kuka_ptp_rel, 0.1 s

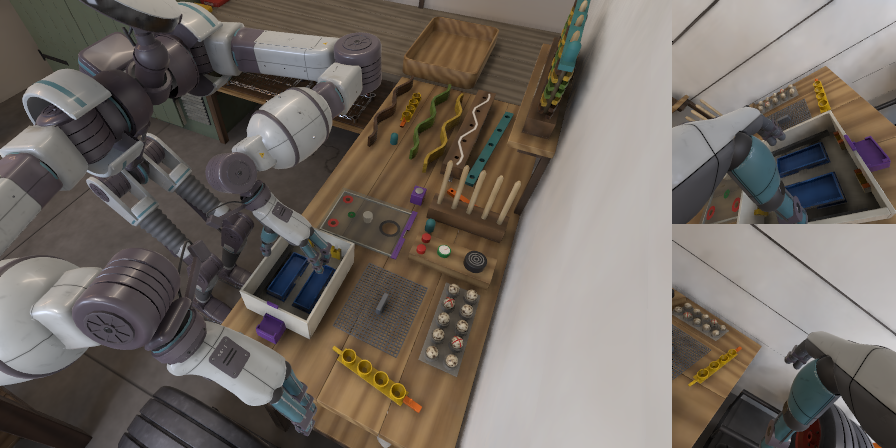R joints 134 74 -82 100 -100 75 -154, 750 -484 284, -1 0 -100, 100 0 -1, 119, tips 21 -14 152, 30 130 154, 6 130 155. L joints 127 10 -93 116 59 -102 113, 599 -173 118, 0 0 -100, -98 -19 0, 115, tips 22 9 153, 34 -125 155, 9 -126 155. Torso joints 353. Base. Camera 930 -586 880, -29 56 -78, 90 44 -2

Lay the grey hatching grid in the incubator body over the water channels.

L: PTP_REL {A1 0.10, A2 0.63, A3 0.15, A4 -0.92, A5 -0.25, A6 1.07, A7 -2.11}
L: GRIP(93.0)
L: SET_thumb({thumb_x 0.0, thumb_y -3.0, thumb_z -0.2})
L: SET_index({index_x -0.1, index_y 3.6, index_z 0.1})
L: SET_middle({middle_x 0.0, middle_y 2.5, middle_z 0.0})
